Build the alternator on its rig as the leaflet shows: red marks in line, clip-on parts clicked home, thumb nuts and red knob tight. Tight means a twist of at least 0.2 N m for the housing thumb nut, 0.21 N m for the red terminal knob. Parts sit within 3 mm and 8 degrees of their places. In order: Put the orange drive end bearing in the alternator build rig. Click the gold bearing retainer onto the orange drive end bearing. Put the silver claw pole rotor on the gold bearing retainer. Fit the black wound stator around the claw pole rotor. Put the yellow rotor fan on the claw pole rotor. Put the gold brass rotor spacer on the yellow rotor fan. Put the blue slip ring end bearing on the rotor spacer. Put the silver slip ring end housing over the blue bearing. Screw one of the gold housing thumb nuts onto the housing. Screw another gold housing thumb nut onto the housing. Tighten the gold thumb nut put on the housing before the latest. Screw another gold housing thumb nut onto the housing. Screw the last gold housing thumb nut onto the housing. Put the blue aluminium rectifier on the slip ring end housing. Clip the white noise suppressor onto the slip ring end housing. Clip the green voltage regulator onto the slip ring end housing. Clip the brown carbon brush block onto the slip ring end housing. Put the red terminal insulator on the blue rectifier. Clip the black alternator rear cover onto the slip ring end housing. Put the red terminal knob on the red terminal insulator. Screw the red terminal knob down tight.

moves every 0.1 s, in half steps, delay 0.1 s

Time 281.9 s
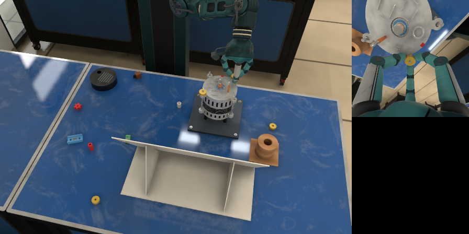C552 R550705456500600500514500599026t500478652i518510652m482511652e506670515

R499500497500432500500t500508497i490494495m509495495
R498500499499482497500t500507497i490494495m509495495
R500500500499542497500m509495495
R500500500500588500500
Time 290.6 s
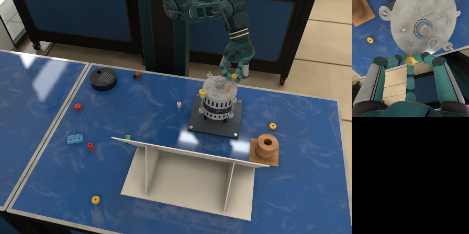C552 R551705456500600500454500589019t500482652i516509652m484509652e501672516

R499500502500580500500t500531479i464479469m538478467
R500498500498564499500t500533478i462478467m539477465
Rt500533477i461478465m540477464
Ri460477464
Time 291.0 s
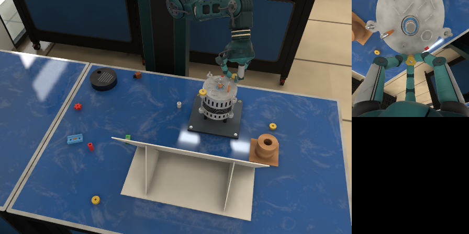C552 R551705455500600500491500600018t500484652i516509652m485509652e504671516

hold
R499500502
R499500502500504500500
Rt500518490i476487485m523487485
Rt500501500i499500500m501500500
Rt500499500i501500500m499500500
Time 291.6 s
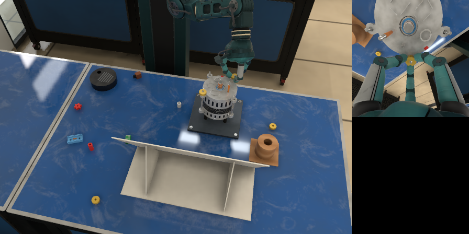C552 R551705455500600499493501600018t500484651i516509652m485509652e504671516

Rt500499500i501501500m499500500
Rt500499499i501501499m499500499
Rt500498499i502501499m499501499
Rt500495500i504503500m496503500
